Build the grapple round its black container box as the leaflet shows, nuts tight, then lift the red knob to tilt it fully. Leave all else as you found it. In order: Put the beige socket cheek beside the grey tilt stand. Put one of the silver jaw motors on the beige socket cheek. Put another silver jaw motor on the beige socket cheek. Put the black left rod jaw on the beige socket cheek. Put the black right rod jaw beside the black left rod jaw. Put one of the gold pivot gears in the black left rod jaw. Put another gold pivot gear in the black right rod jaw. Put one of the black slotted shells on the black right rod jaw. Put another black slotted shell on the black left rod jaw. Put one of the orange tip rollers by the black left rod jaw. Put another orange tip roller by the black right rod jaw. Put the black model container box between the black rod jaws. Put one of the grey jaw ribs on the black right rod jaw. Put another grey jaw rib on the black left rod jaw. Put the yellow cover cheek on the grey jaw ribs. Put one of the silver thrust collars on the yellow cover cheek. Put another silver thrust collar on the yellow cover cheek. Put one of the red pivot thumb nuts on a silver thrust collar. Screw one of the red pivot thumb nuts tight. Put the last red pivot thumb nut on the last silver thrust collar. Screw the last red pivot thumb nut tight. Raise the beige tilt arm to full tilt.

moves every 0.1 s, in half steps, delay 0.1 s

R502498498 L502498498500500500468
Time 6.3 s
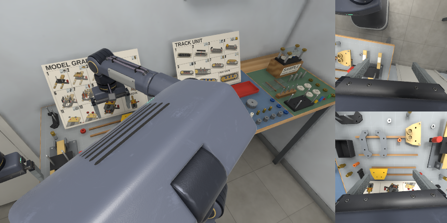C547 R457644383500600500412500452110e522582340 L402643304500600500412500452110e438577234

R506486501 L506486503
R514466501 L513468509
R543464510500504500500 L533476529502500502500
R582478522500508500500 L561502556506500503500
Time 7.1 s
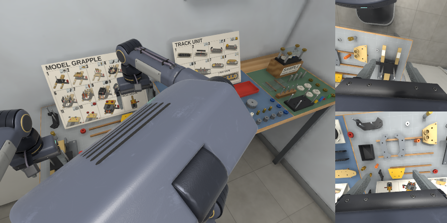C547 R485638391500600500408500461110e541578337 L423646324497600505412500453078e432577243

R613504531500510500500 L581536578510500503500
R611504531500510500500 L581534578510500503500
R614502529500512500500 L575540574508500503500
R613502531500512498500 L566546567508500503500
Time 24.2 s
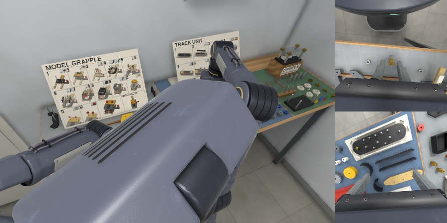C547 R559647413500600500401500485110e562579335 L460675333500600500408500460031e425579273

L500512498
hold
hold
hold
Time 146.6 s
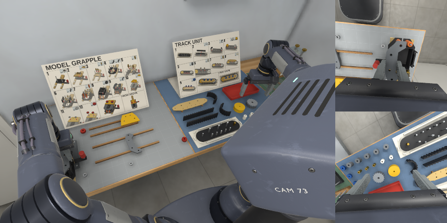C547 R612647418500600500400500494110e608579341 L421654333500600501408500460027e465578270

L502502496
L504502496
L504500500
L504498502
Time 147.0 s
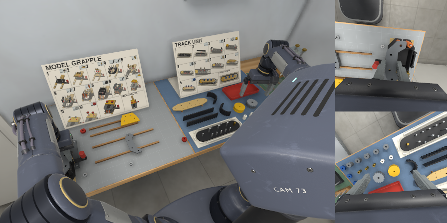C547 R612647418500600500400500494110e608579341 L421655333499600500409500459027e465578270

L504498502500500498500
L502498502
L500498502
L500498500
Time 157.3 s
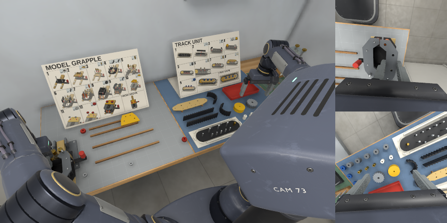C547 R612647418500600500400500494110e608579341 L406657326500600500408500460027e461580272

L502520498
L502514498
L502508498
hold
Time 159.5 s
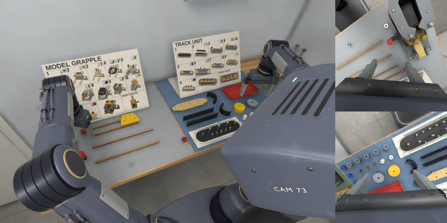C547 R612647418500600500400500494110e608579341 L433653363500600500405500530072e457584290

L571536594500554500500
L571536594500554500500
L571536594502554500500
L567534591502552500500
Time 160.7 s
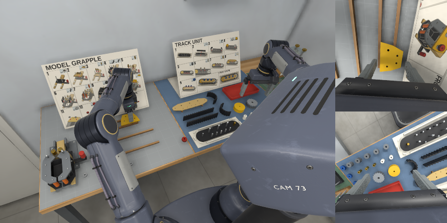C547 R612647418500600500400500494110e608579340 L464675407500600500460500592072e462604329

hold
L498502498
L498512496
L496524496e489512505
L498528496
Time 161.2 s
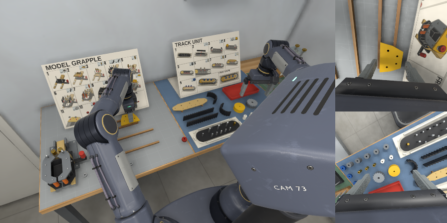C547 R612647418500600500400500494110e608579340 L464678407500600500460500592072e461605329

L500524496500500500460
L500510498500500500460
L498502498500500500460
hold
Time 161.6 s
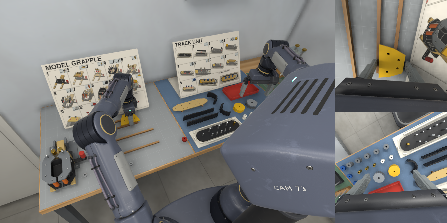C547 R612647418500600500400500494110e608579340 L464682406500600500460500592071e460606330

hold
L500498498500500500490
L500494498500500500490
L494474495500500500490
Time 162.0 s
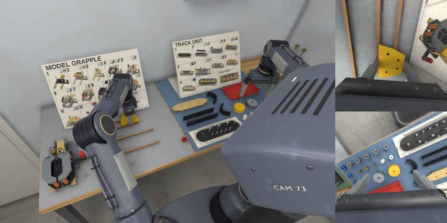C547 R612647418500600500400500494110e608579340 L464682406500600500460500592063e460606330

L483452486
L455442465
L427446444
L414450431
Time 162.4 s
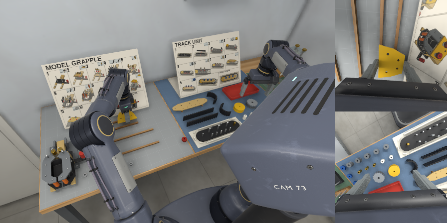C547 R612647418500600500400500494110e608579340 L455671400500600500460500592063e457600322

L411454425
L413454421
L416454417
L422456414
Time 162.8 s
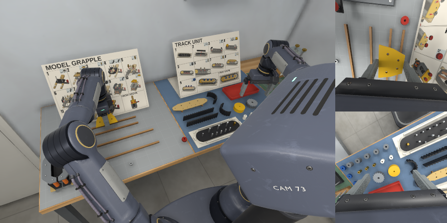C547 R612647418500600500400500494110e608579340 L438662385500600500460500592063e451594306

L423454410
L429454408
L431454405
L438456401
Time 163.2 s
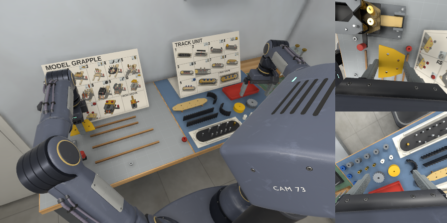C547 R612647418500600500400500494110e608579340 L419651363500600500460500592063e450588290

L441460402
L452484413
L465510432
L480528462
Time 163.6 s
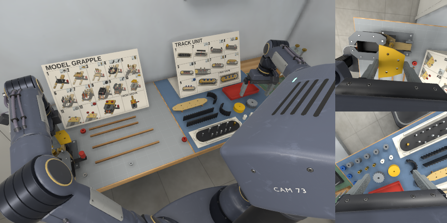C547 R612647418500600500400500494110e608579341 L409647344500600500460500592063e453585279

L493536487
L500526498
hold
hold
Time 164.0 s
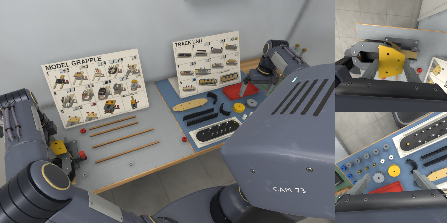C547 R612647418500600500400500494110e608579341 L408653343500600500460500592063e452585279

hold
L500502498
L500504498
L502508498
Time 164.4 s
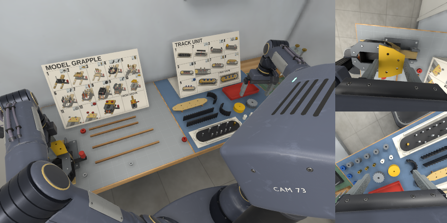C547 R612647418500600500400500494110e608579341 L407653343500600500460500592063e452585279

L502512498
hold
hold
hold
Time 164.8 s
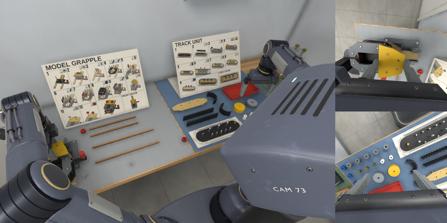C547 R612647418500600500400500494110e608579341 L408655342500600500460500592063e452585279

L500508498
L500516498
L500516498
L500512498
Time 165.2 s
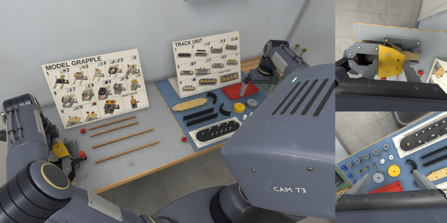C547 R612647418500600500400500494110e608579341 L408658343500600500460500592063e452585279

L500508498
hold
hold
L500502498500500500510
L500502498500500500507
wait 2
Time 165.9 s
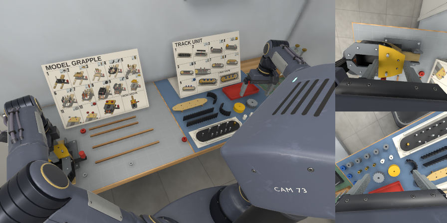C547 R612647418500600500400500494110e608579341 L408659343500600500460500592067e451585279

hold
L502498498
L502484498
L502460498
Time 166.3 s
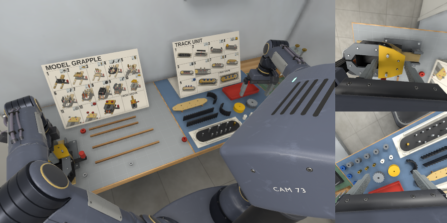C547 R612647418500600500400500494110e608579341 L408657342500600500460500592070e452585279

L511444495500504504460
L527442487495510512500
L555462477492516523500
L580490468488522537500
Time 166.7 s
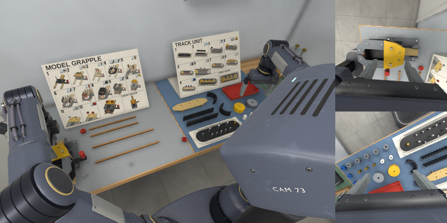C547 R612647418500600500400500494110e608579340 L416647339487599496468500595051e458581274

L590518463488526543500
L588540465490526541500
L565554474493520529500
L531562487497510514500
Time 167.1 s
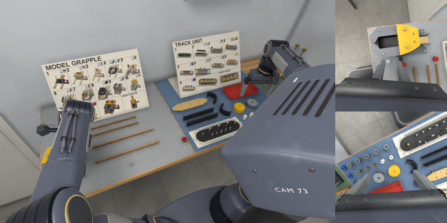C547 R612647418500600500400500494110e608579341 L431655333461592494484500599030e469577264

L511566495
L502566496
L502562496
L500556498
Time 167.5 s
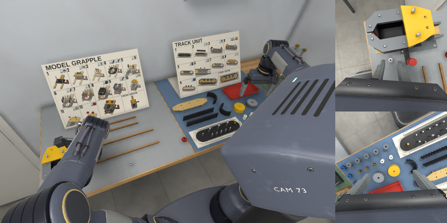C547 R612647418500600500400500494110e608579341 L433671333460591494485500599030e465578268

L500538498
L500518498
hold
hold
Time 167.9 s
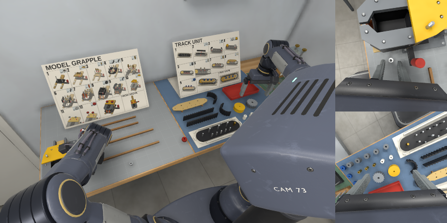C547 R612647418500600500400500494110e608579341 L433675333460591494485500599030e463579271

L500504498
L498510498
L492520497
L488528497
L488530497
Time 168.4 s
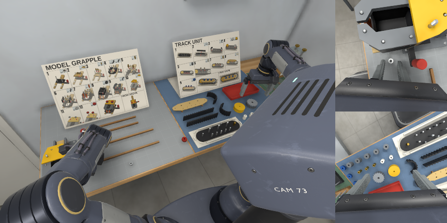C547 R612647418500600500400500494110e608579341 L432678333460591494485500599030e462580273

L488526495500500500470
L494514495
L498504498
hold
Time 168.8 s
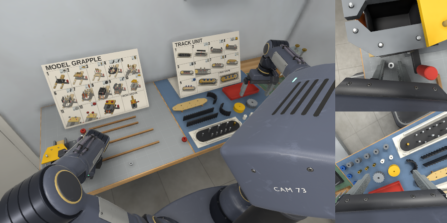C547 R612647418500600500400500494110e608579341 L430683332460591494485500599024e460580275

hold
hold
L500494498
L500470498
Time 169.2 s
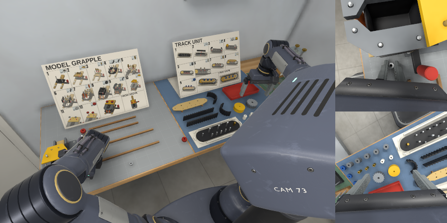C547 R612647418500600500400500494110e608579341 L430683332460591494485500599015e460580275

L500444500
L502428498
L500422498
L500416498
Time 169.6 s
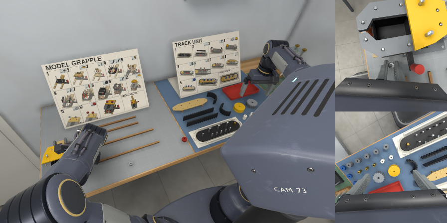C547 R612647418500600500400500494110e608579341 L430670332460591494485500599015e466578267

L498420500500498500500
L491426507500488500500
L479440514500474500500
L457452526498450500500
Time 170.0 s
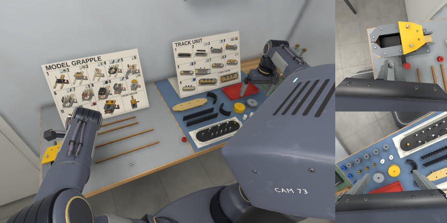C547 R612647418500600500400500494110e608579341 L427652334461592491476500597015e467578266

L438460534500430500500e439524584
L427476527500420502500
L423490506500416502500
L425498488500416502500
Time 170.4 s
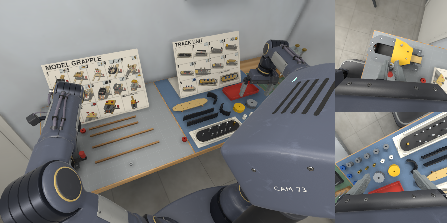C547 R612647418500600500400500494110e608579341 L413646340473592470427500568015e455584283

L434506477500422502500
L454524481500452500500
L477536490500484500500
L493524493
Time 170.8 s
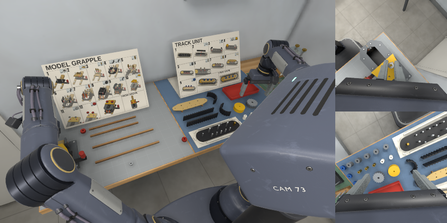C547 R612647418500600500400500494110e608579340 L402650336486591462407500536015e449589290

hold
hold
L500502500
L500504500
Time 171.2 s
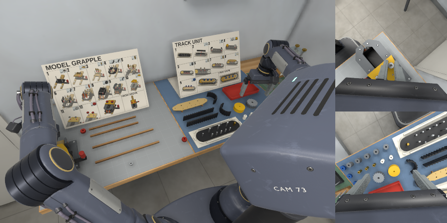C547 R612647418500600500400500494110e608579340 L402652336485591462407500537015e449589290

L500508500
L500512498
L500508498
hold
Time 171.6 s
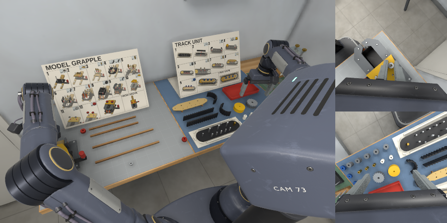C547 R612647418500600500400500494110e608579341 L402654336485591462407500537015e448589291

hold
hold
L500504498
L500510498
L500512498
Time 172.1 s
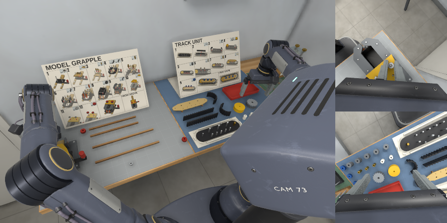C547 R612647418500600500400500494110e608579341 L402655337485591462407500537015e448590291

L498510498
hold
hold
L500500498
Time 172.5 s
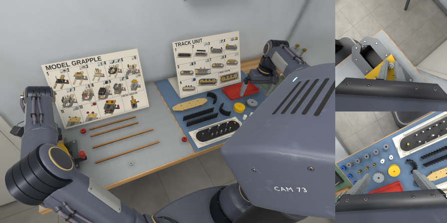C547 R612647418500600500400500494110e608579341 L402656336485591462407500537015e448590291

hold
L500500498500500500510
L500500498500500500507
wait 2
L500496498
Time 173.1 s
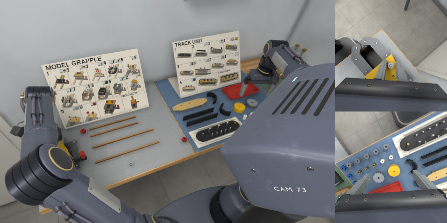C547 R612647418500600500400500494110e608579341 L402656336485591462407500537022e448590291

L500474498
L510452499502500500508
L544448502506492499500
L580456508512484497500
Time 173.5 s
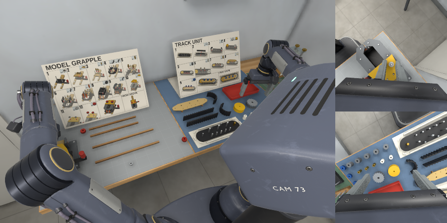C547 R612647418500600500400500494110e608579340 L408647337487593465406500533022e450588289

L605480511517478496500
L617508512517476494500
L619532514519476494500
L615544514519476496500
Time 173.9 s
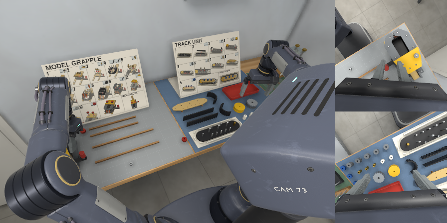C547 R612647418500600500400500494110e608579341 L433651340495597476401499516030e458582281

L613552513519476496500
L609556513518476498500
L609558513520476498500
L607554513520478498500
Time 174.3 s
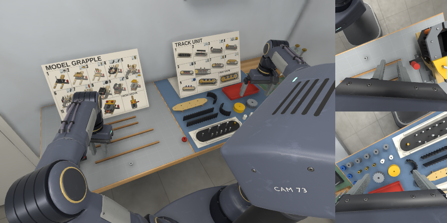C547 R612647418500600500400500494110e608579341 L454661343499599488400499500030e462579276

L605556513520478500500
L595556514518478500500
L563554508512486499500
L530546501
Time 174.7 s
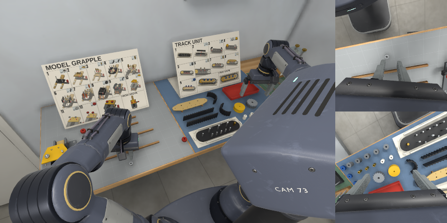C547 R612647418500600500400500494110e608579341 L474675346499600500401499485030e464579277

L508528499
hold
hold
hold
hold
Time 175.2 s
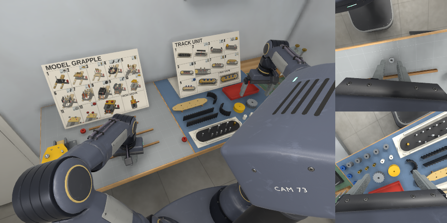C547 R612647418500600500400500494110e608579341 L475677346500600500401500485030e463579279

hold
hold
L498500498
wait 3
L500512498
L498526500
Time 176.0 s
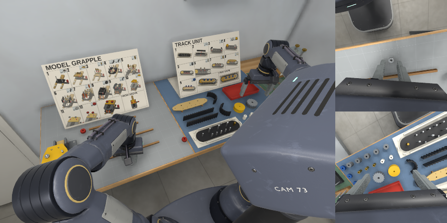C547 R612647418500600500400500494110e608579341 L474678346500600500401500485030e463579280

L498528500
L500522498500500500470
L500512498
hold
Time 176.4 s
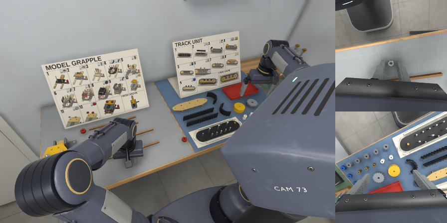C547 R612647418500600500400500494110e608579341 L474684346500600500401500486030e462580283

hold
hold
hold
hold
